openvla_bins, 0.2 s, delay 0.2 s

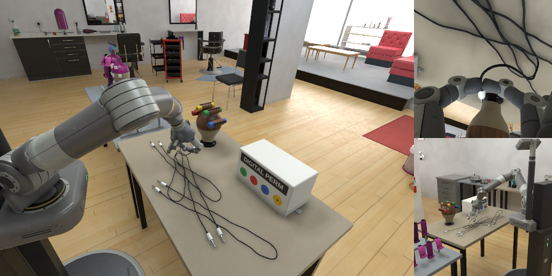R -76 65 1070, 26 66 70, -88 -13 45, 0, tips 0 -14 158, 30 118 163, 0 8 160, -30 117 163. Camera 724, 3 -85 -52

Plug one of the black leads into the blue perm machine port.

147 146 101 133 141 141 0 128 128 128 128 126 129 128 128 128 128 127 129
